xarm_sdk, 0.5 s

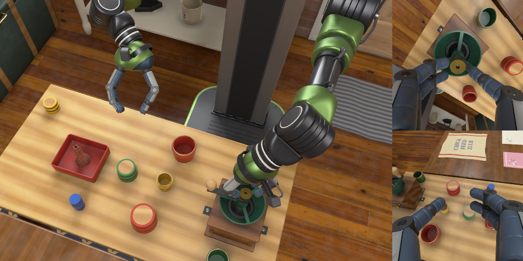R 503 -205 265, 79 21 -57, 26 -97 0, 38, tips 0 -28 145, 12 27 146, -12 27 147. L 599 109 226, 1 0 -100, 57 -82 1, 30, tips 0 26 144, 12 -21 146, -12 -21 146. Base. Camera 927 78 990, -49 -14 -86, -32 95 3
right.set_servo_cartesian([503.4, -205.2, 264.9, 179.9, -55.0, 15.2])
right.set_gripper_position(253)
right.move_thumb(0.0, -27.8, 145.2)
right.move_index(11.5, 26.9, 146.2)
right.move_middle(-11.5, 26.7, 146.5)
left.set_servo_cartesian([598.8, 108.9, 225.6, 179.6, -0.6, 34.8])
left.set_gripper_position(199)
left.move_thumb(0.0, 25.6, 144.4)
left.move_index(11.5, -20.9, 146.1)
left.move_middle(-11.5, -21.3, 146.0)
base.move(0.0, 0.0, 0.0)

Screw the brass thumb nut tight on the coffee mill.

right.set_servo_cartesian([503.0, -205.3, 265.0, 180.0, -55.0, 15.2])
right.set_gripper_position(254)
right.move_thumb(0.0, -27.9, 145.2)
right.move_index(11.5, 27.8, 146.2)
right.move_middle(-11.5, 26.6, 146.5)
left.set_servo_cartesian([569.8, 121.1, 264.4, 176.4, -14.7, 26.7])
left.set_gripper_position(469)
left.move_thumb(0.0, 43.4, 145.2)
left.move_index(11.5, -43.1, 146.3)
left.move_middle(-11.5, -42.3, 146.2)
base.move(0.0, 0.1, 0.0)
